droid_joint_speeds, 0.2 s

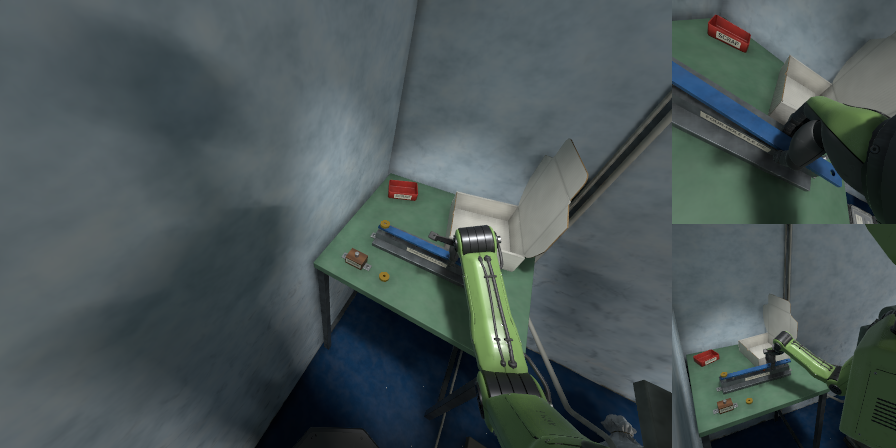R joints 22 20 93 -83 32, 581 -338 76, 1 0 -100, 83 -56 1, 13, tips 15 33 124, 21 62 125, 4 60 125, -12 60 122. Torso joints 739. Base. Head 1 45. Camera 132 0 676, 70 1 -71, 2 -100 0

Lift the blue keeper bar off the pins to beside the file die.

[-0.30, -0.08, 0.50, -0.17, -0.08, 0.87, 0.000, 0.000, 0.000, 0.000, 0.006, 0.003, 0.000, 0.000, 0.000, 0.000, 0.000, 0.000, 0.000, 0.000, 0.000, 0.00, 0.00, 0.00]
